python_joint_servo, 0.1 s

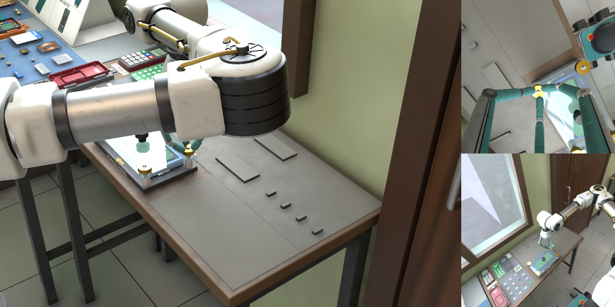R joints 105 30 -98 122 94 -83 -34, 491 -16 64, 0 0 -100, -58 81 0, 15, tips 0 -13 197, 15 5 197, -9 9 197. Torso joints 264. Base. Camera 42 -926 782, 42 69 -59, 86 -51 1
arm.servo_j([1.839, 0.527, -1.718, 2.137, 1.644, -1.446, -0.598])
arm.gripper.move(0.015)
arm.move_thumb(0.000, -0.013, 0.197)
arm.move_index(0.015, 0.005, 0.197)
arm.move_middle(-0.009, 0.009, 0.197)
torso.move(0.264)
base.move(0.000, 0.000, 0.000)

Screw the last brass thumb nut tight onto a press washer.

arm.servo_j([1.828, 0.530, -1.734, 2.142, 1.624, -1.432, -0.185])
arm.gripper.move(0.000)
arm.move_thumb(0.000, 0.001, 0.193)
arm.move_index(-0.009, -0.005, 0.189)
arm.move_middle(0.009, -0.005, 0.189)
torso.move(0.263)
